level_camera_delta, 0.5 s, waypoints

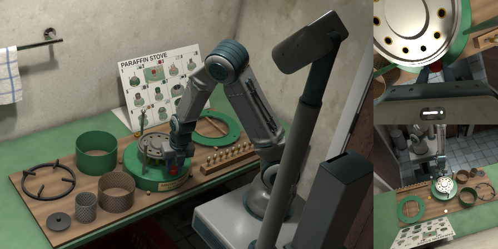R 89 1147 1335, -4 99 13, 95 -1 31, 33. Base. Camera 1253, 7 58 81, 99 -12 0

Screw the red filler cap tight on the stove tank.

R498500498500534501515 B500500500
